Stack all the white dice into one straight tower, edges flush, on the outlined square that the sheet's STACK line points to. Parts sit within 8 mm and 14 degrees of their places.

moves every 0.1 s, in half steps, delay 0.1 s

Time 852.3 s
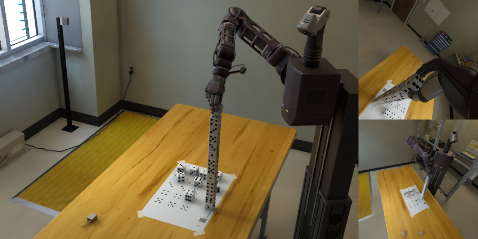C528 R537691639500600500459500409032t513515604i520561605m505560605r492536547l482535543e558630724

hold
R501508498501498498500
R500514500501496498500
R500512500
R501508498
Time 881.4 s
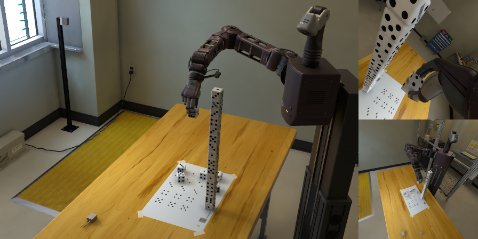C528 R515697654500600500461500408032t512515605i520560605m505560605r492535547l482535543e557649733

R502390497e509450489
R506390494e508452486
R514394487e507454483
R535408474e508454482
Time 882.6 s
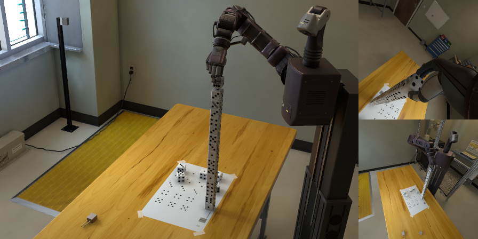C528 R537663639500600500462500407032t512515605i520560605m505560605r492535547l482535543e561628725

hold
R503508495503502502500
R502514492504504505500t502516497i499492499m500491497r499501499
R501512494
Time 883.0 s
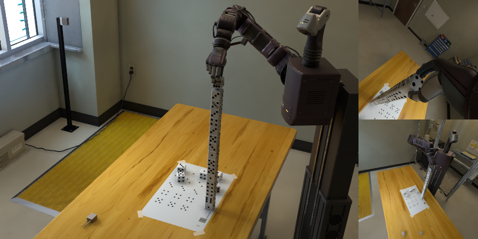C528 R537665639499600501461501408032t512515605i520560605m505560605r492535547l482535543e561628724

R502508497501502503500
hold
hold
hold
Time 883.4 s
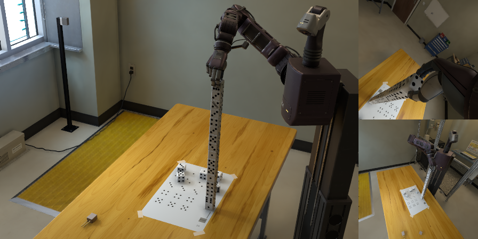C528 R537666639497600502460500408032t513515605i519560606m506560605r491536547l482535543e561628725

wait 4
R504502497
hold
hold
hold
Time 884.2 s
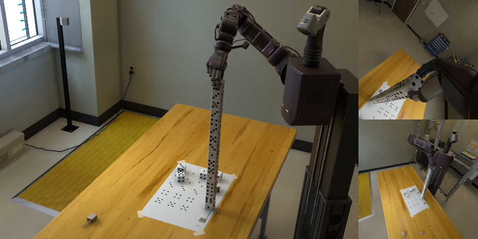C528 R537666639497600502460500408033t513514605i520560606m506560605r491536547l482535543e561628725

Rt500508499i500496499m500496499
Rt501500500i500499500m500499500
Rt500498500i500502500m500502500
Rt500496500i500505500m500504500
Rt500491500i500513500m500512500r500500501l500500501
Rt500490500i500513500m500513500r501497503l500499504
Rt500495500i500508500m500509500r500499504l500499503
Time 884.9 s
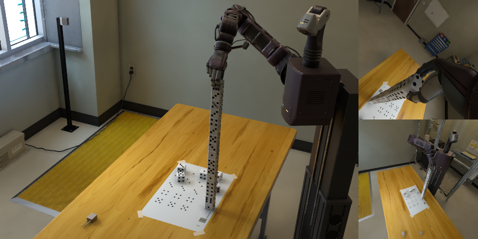C528 R537666639497600502460501408048t513508605i520569606m506568605r491536547l481535543e561628725

Ri500502499m500503500r500498504l501499505
Rr500500505
Rl501499503
R501484498
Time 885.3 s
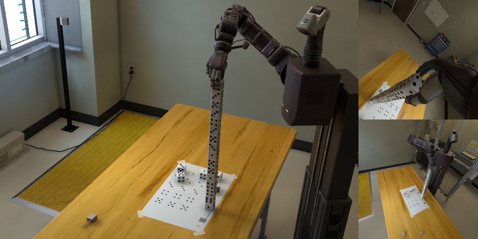C528 R537666639497600502460501408056t513504605i520574605m506574605r492534553l482533548e561628725

R500460500r500500502l500500501
R487454518500504500500
R467464550500512500500
R456496570500518500500e524518543
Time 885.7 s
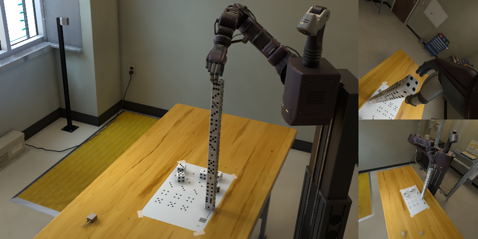C528 R535659642497600502458501409056t513505605i520574605m506574605r492534556l482533550e563628727

R455540571500522500500
R466574557500522500500
R474594538501522498500
R480602528500522500500
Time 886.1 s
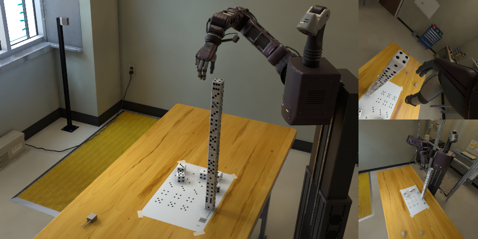C528 R526669657498600501444500417056t513505605i520574605m506574605r492534556l482533550e566636736

R485604523502522501500e503538523
R486604524500520500500e504536518
R486602524500520500500
R485606526500520500500
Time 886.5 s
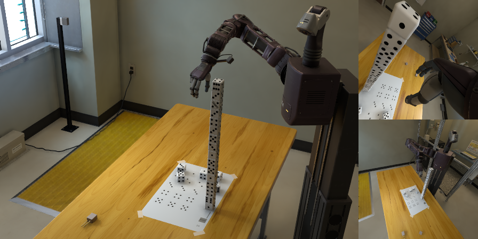C528 R522692663499600502432501427056t513505605i520574605m506574605r492534556l482533550e566645740

R484606525500520500500
R485604523500520500500
R485602523499520502500
R486604524499520502500e494548503
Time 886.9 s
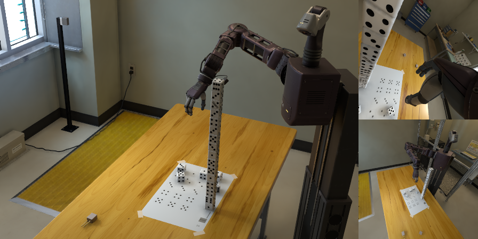C528 R518715669500600501421501438056t513505605i520574605m506574605r492534556l482533550e564657742

R485606526500520500500e490550497
R484606525502520501500
R484604525502520501500
R484602525499520502500
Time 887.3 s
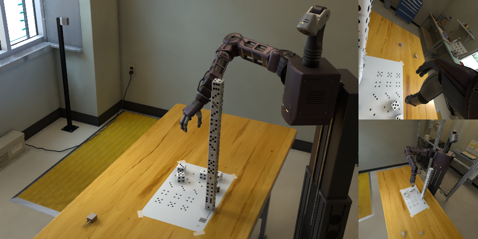C528 R515739675500600501413501451056t513505605i520574605m506574605r492534556l482533550e562669741

R484604525499522502500
R484604525500522500500e494562483
R484602525500520500500e492560477
R485602523499520502500e498564478
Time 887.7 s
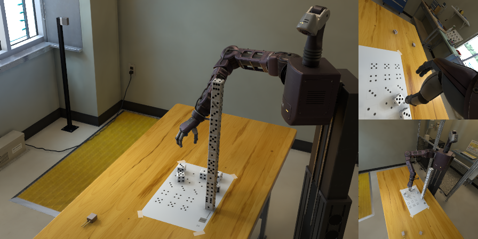C528 R511762681501600501406501465056t513505605i520574605m506574605r492534556l482533550e561682737

R485602523499520502500
R482604524501522503500
R481604526502522501500
R486592522500518500500
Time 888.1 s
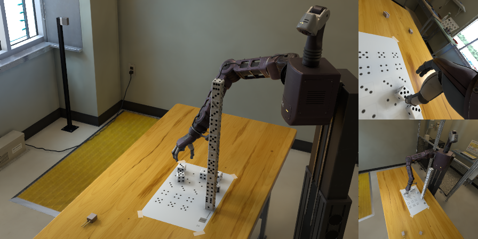C528 R508785686501600500402501480056t513505605i520574605m506574605r492534556l482533550e561698730

R489574515499512502500
R493546508501508503500e501534473
R497518501
hold
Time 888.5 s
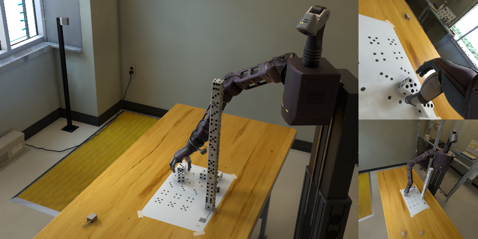C528 R506799689501600500401501488056t513505605i520574605m506574605r492534556l482533550e562706725

hold
R501498498
hold
hold
R500498500
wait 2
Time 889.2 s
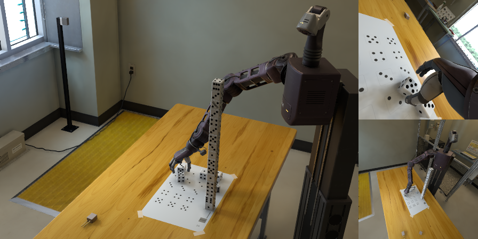C528 R505799690501600500401501488056t513505605i520574605m506574605r492534556l482533550e562706725

hold
R501518498t500504500i500494500m500495500
R500538496
R502536497t500504500i500494500m500495500
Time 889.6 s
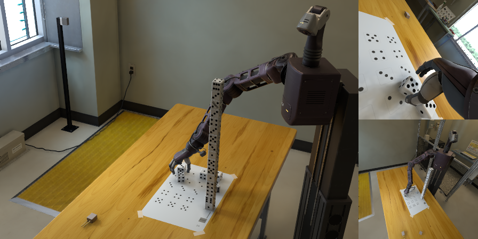C528 R505803689501600500401501488050t513507605i520569605m506570605r492534556l482533550e562709722

R501524498t500504500i500495500m500495500
Ri500495500m500495500
R503502499t500504500i500495500m500495500
Rt500504500i500496500m500495500
